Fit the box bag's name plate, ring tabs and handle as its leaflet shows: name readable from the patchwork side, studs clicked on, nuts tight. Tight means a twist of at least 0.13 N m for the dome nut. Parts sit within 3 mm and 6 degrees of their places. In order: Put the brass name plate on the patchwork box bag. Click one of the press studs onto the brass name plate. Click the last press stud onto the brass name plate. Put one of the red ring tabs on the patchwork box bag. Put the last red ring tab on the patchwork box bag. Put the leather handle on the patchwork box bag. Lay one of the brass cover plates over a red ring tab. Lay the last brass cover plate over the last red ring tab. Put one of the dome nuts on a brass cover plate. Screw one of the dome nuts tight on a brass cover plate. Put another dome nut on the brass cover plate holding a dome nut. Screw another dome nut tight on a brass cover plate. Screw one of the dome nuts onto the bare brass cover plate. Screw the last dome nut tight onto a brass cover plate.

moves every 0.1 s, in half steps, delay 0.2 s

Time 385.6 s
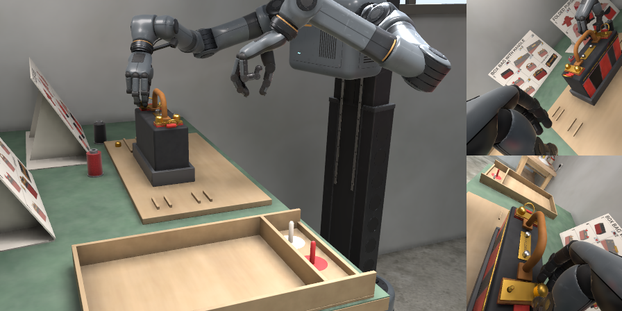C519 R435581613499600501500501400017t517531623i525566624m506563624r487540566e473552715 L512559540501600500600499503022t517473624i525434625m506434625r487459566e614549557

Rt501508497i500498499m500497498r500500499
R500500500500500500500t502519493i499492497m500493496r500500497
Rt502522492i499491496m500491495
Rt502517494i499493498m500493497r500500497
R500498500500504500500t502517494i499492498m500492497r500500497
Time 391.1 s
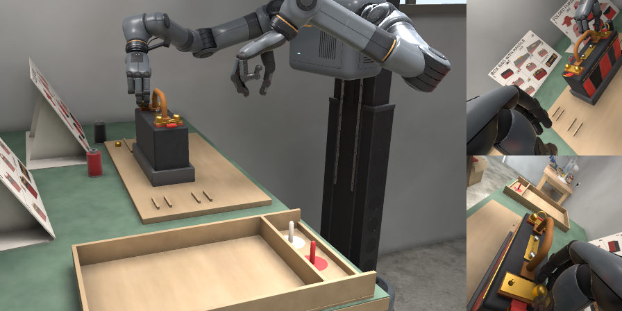C519 R436581613499600500512500401014t516532624i525566625m506560625r487540566e473552713 L512559540501600500600499503022t517473624i525434625m506434625r487459566e614549557

R502500501503560499500t502513496i499493498m500495498r500500497
R502500501502596501500r500500497
R503500499499610502500t502514495i499492498r500500497
R503500499499612502500t502516494i499491497m500494497r500500497
R501500498500614500500t502517494i499490497m500493497
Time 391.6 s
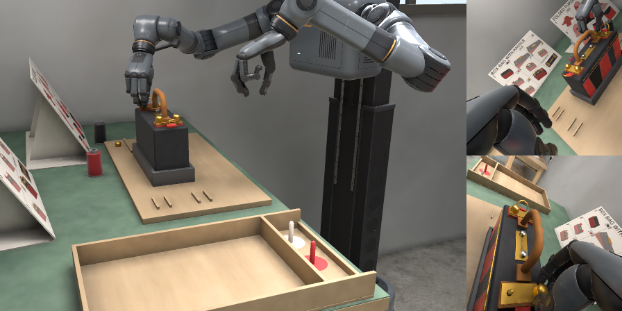C519 R436581613500600501471501404010t516534623i525563624m506559624r487540562e474555717 L512559540501600500600499503022t517473624i525434625m506434625r487459566e614549557

R499500497500614500500t501511496i499493498m500495498
R499500497502614501500t501503500i500499500m500499500r500500501
R499498497504586502500t500499500i500501500m500501500
R500496500504500502500i500502500m500502500
R499496502502422501500t501499500i500503500m500503500
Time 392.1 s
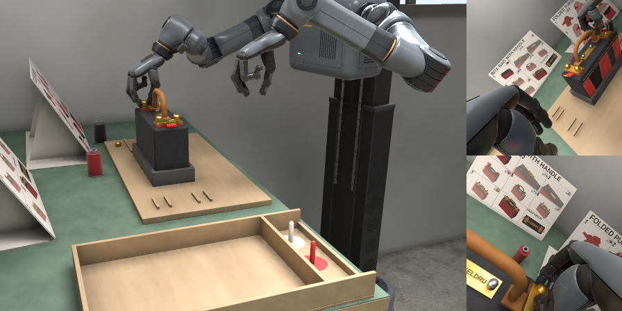C519 R436581613501600500402501480011t516533623i525563624m506559624r487540559e477560704 L512558540501600500600499503022t517473624i525434625m506434625r487459566e614549557

R499498506500390500500t501499499i500504500e486488584
R499498506498384499500t500499499i500502500m500502499
R499498502498384499500m500502500
R498500499500386500500t500499500i500498500m500501500r500500503
R496502498499388497500i500497500
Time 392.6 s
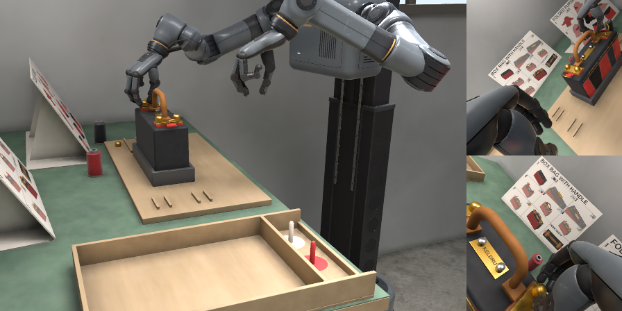C519 R436581613500600501429500429017t517531623i525567625m506563624r487540560e475558715 L512558541501600500600499503022t517473624i525434625m506434625r487459566e614549557

R496500498499400497500t500501501m500498501r500500506
R500498500496440498500t500502501i500495500m500496501
Rt500503501i500499500
Rt501500500i500499500m500499500
Rt501507498i500497499m500498498r500500499
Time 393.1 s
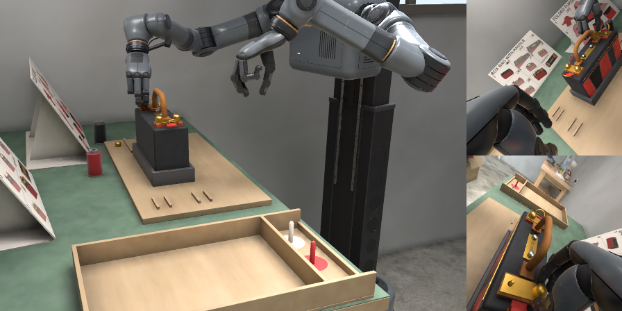C519 R435581613499600500511500401016t516531623i525564625m506562625r487540565e472551713 L512559540501600500600499503022t517473624i525434625m506434625r487459566e614549557

Rt501511496i500494498m500496497r500500497
R500500500500510500500t501508498i500495499m500496498
R500500500502550501500t501510497i500494498m500495498r500500497
R502498501502590501500t502515495i499492497m500493497r500500497
R502500501500606500500t502516494i499491497m500493497
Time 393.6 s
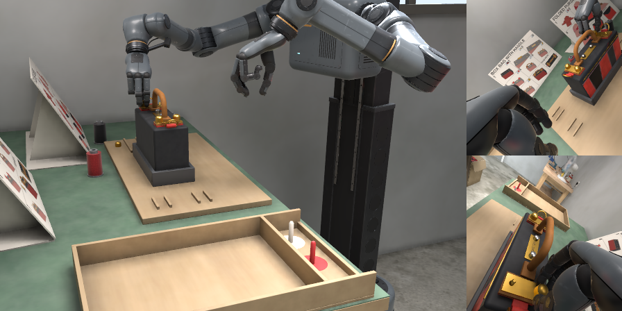C519 R436581613500600500509500400011t517534623i525563624m506560624r487540564e473552714 L512559540501600500600499503022t517473624i525434625m506434625r487459566e614549557

R501500498500608500500t502519492i499489496m500491496r500500497
R501500498499612502500t502521492i499487496m500490496r500500497
R501498498499608502500t502521491m500490495
R500498500500570500500i499488496r500501498
R498498499502526501500t503521492m500491496r500501498
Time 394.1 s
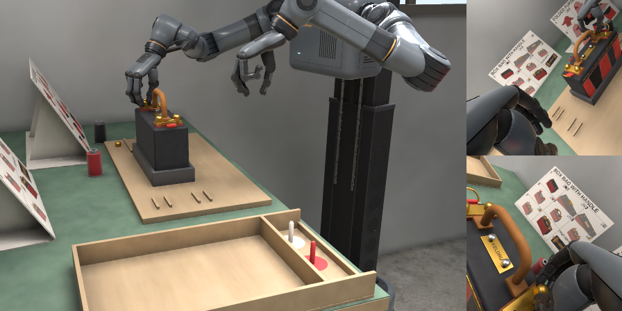C519 R436581613500600500424500436010t517535622i525562624m506560624r487540560e475557715 L512558540501600500600499503022t517473624i525434625m506434625r487459566e614549557

R499498502502506501500t503518494i499491497m500492497
R499498502m500493497r500501499
Rt503517494
R499498502500504500500t502514495i499493497m500494497
R497498501500544500500t501505498i500497499m500498499
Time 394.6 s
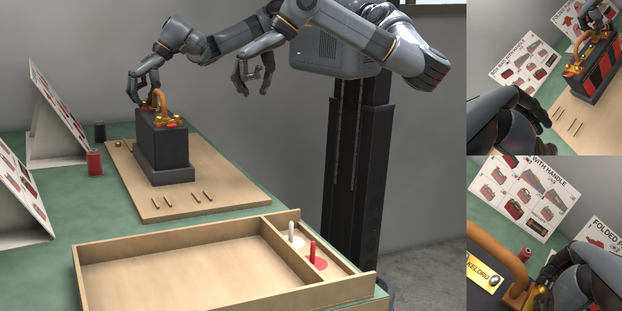C519 R436581613500600500407500463010t516534623i525562624m506559624r487542557e476559709 L512559540501600500600499503022t517473624i525434625m506434625r487459566e614549557

R498498499500578500500t500499500i500501500m500501500r500499500
R498496499500522500500i500501500
R500496500502436501500t500499500i500502500m500502500
R502496505500394500500t500499500i500503500m500502500
R501496507498386499500t500499499m500502499e487482577
